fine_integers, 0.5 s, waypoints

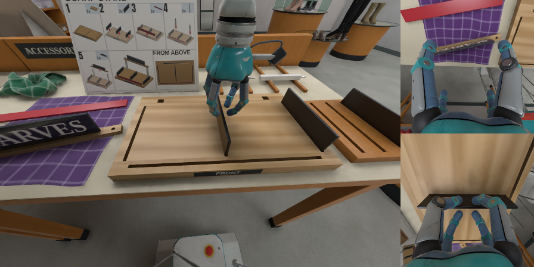R 408 -81 81, -2 2 -100, -70 71 3, 29, tips 0 -21 123, 21 0 123, 0 21 123, -21 0 123. L 398 339 251, 0 0 -100, 71 -71 0, 126, tips 0 73 123, 73 0 123, 0 -73 123, -73 0 123. Base. Head -5 47. Camera 156 -7 267, 68 -6 -73, -9 -100 0
40801,-8101,8084,11808,-28966,-501,2919,0,-2134,12330,2075,0,12273,0,2125,12315,-2113,0,12303,39813,33904,25134,-29013,-12015,17,12610,0,7273,12312,7279,0,12309,0,-7278,12309,-7280,0,12308,0,0,0,-888,8208

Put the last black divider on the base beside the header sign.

40324,-17437,11204,11726,-28966,-439,3273,0,-2361,12328,2330,0,12280,0,2315,12317,-2309,0,12304,39762,33901,25156,-29015,-12016,5,12610,0,7273,12311,7279,0,12309,0,-7278,12309,-7280,0,12308,1,2,-4,-890,8205
